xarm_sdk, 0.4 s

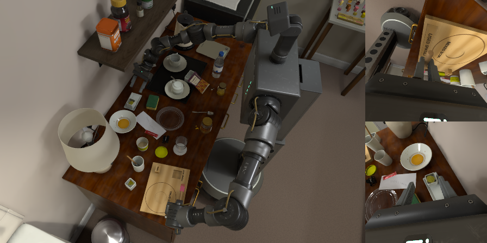R 727 -96 148, 31 66 -68, 91 -42 0, 60. L 344 525 93, -1 -52 -85, 100 -2 0, 11. Base. Camera 342 865 1458, 4 -51 -86, -98 -18 6
right.set_servo_cartesian([726.8, -96.3, 147.6, 179.7, -47.1, 65.6])
right.set_gripper_position(465)
left.set_servo_cartesian([343.9, 524.5, 93.1, 179.8, 31.6, 88.7])
left.set_gripper_position(81)
base.move(0.0, 0.0, 0.0)

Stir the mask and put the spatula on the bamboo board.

right.set_servo_cartesian([726.9, -96.3, 147.5, 179.7, -47.1, 65.6])
left.set_servo_cartesian([343.6, 524.1, 82.8, 179.8, 31.6, 88.7])
left.set_gripper_position(1)
base.move(-0.1, 0.0, 0.0)
